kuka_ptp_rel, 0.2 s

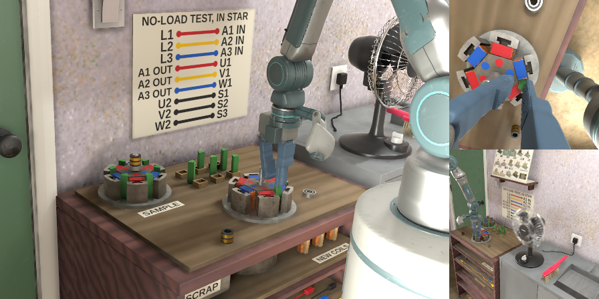R joints 18 33 127 -1 19 -98, 431 -133 99, 0 -1 -100, -99 17 -1, 19. Torso joints 305. Camera -204 929 604, 56 -75 -34, -79 -61 6

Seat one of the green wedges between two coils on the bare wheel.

PTP_REL {A1 0.06, A2 0.95, A3 -0.15, A4 -0.05, A5 -0.81, A6 0.00}
